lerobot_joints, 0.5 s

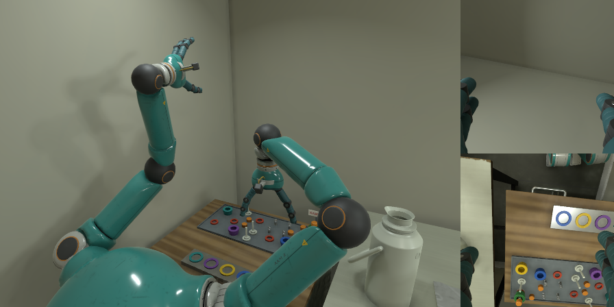R joints 34 137 41 104 -37 104 139, 364 -251 314, 1 0 -100, 1 100 0, 126, tips 0 -75 146, 12 74 147, -12 74 147. L joints 164 5 1 74 156 109 -162, 461 9 731, 100 2 8, 8 -12 -99, 126, tips 0 75 145, 12 -74 147, -12 -74 147. Torso joints 248. Base. Camera -339 -443 756, 87 37 -33, 38 -92 -5
{"right_j1.pos": 33.8, "right_j2.pos": 137.1, "right_j3.pos": 40.9, "right_j4.pos": 103.8, "right_j5.pos": -37.0, "right_j6.pos": 104.2, "right_j7.pos": 139.3, "right_grip.pos": 100, "right_thumb_x.pos": 0.0, "right_thumb_y.pos": -74.9, "right_thumb_z.pos": 145.6, "right_index_x.pos": 11.5, "right_index_y.pos": 73.6, "right_index_z.pos": 146.7, "right_middle_x.pos": -11.5, "right_middle_y.pos": 73.6, "right_middle_z.pos": 146.7, "left_j1.pos": 163.7, "left_j2.pos": 5.3, "left_j3.pos": 1.3, "left_j4.pos": 73.6, "left_j5.pos": 156.3, "left_j6.pos": 108.7, "left_j7.pos": -161.7, "left_grip.pos": 100, "left_thumb_x.pos": 0.0, "left_thumb_y.pos": 75.1, "left_thumb_z.pos": 145.4, "left_index_x.pos": 11.5, "left_index_y.pos": -74.1, "left_index_z.pos": 146.5, "left_middle_x.pos": -11.5, "left_middle_y.pos": -74.1, "left_middle_z.pos": 146.5, "t1.pos": 248.4, "forward.pos": 0.0, "left.pos": 0.0, "turn_left.pos": 0.0}

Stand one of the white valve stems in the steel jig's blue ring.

{"right_j1.pos": 44.7, "right_j2.pos": 133.0, "right_j3.pos": 29.6, "right_j4.pos": 106.5, "right_j5.pos": -38.7, "right_j6.pos": 104.1, "right_j7.pos": 139.2, "right_grip.pos": 100, "right_thumb_x.pos": 0.0, "right_thumb_y.pos": -74.9, "right_thumb_z.pos": 145.6, "right_index_x.pos": 11.5, "right_index_y.pos": 73.6, "right_index_z.pos": 146.8, "right_middle_x.pos": -11.5, "right_middle_y.pos": 73.6, "right_middle_z.pos": 146.8, "left_j1.pos": 163.6, "left_j2.pos": 5.3, "left_j3.pos": 1.3, "left_j4.pos": 73.8, "left_j5.pos": 156.3, "left_j6.pos": 108.8, "left_j7.pos": -161.7, "left_grip.pos": 100, "left_thumb_x.pos": 0.0, "left_thumb_y.pos": 75.1, "left_thumb_z.pos": 145.4, "left_index_x.pos": 11.5, "left_index_y.pos": -74.1, "left_index_z.pos": 146.5, "left_middle_x.pos": -11.5, "left_middle_y.pos": -74.1, "left_middle_z.pos": 146.5, "t1.pos": 249.1, "forward.pos": 0.0, "left.pos": 0.1, "turn_left.pos": 0.0}
